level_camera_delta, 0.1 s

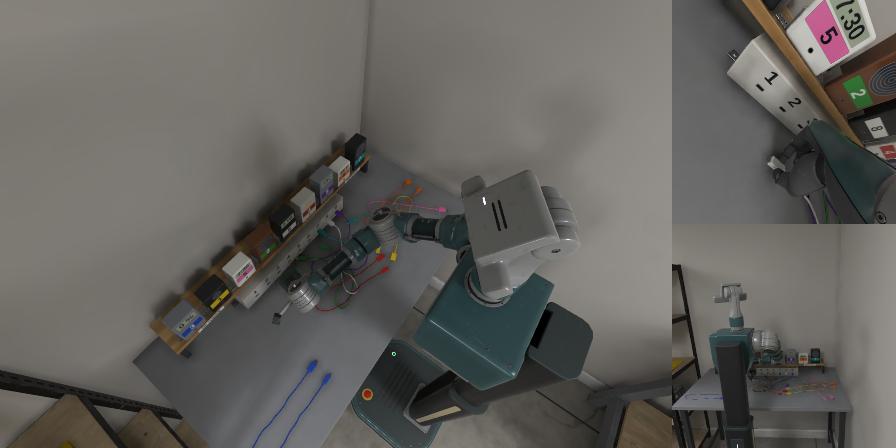R -144 1104 454, 16 97 18, -71 -1 71, 1, tips 15 34 124, 16 57 126, 7 44 69, -10 40 61, -21 40 55. Base. Camera 1119, 0 83 55, 100 0 0

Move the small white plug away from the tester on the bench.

R503488495499499500499t502515495i503483493m500500497r500500497l500500498 B500500500
